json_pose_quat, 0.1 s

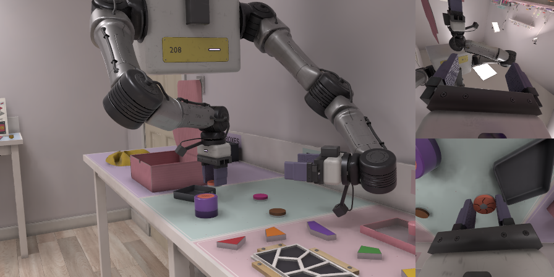R 176 4 884, 0 1 -100, -98 -19 0, 41. L 470 72 964, -79 -61 0, 61 -79 0, 94. Base. Camera 1272 -516 1165, -90 41 -13, 42 91 -3
{"right": {"position": [0.176, 0.004, 0.884], "rotation": [0.003, -0.772, 0.636, 0.001], "gripper": 0.041}, "left": {"position": [0.470, 0.072, 0.964], "rotation": [0.228, 0.669, 0.229, -0.670], "gripper": 0.094}, "base": [0.000, 0.000, 0.000]}

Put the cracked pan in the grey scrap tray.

{"right": {"position": [0.140, -0.021, 0.884], "rotation": [0.000, -0.819, 0.573, 0.002], "gripper": 0.040}}
